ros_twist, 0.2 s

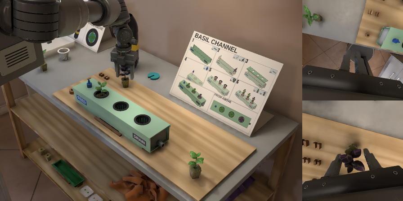R 613 -74 873, 0 0 -100, 30 -95 0, 58. L 420 179 1054, 0 0 -100, -17 -99 0, 13. Base. Camera -425 -947 1682, 67 47 -57, 58 -82 0

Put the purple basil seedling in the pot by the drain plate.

right_twist: {linear: {x: 0.000, y: 0.000, z: -0.003}, angular: {x: 0.00, y: 0.00, z: 0.00}}
right_gripper: {position: 0.055}
left_twist: {linear: {x: 0.000, y: 0.000, z: 0.000}, angular: {x: 0.00, y: 0.00, z: 0.00}}
left_gripper: {position: 0.013}
cmd_vel: {linear: {x: 0.000, y: 0.000}, angular: {z: 0.00}}
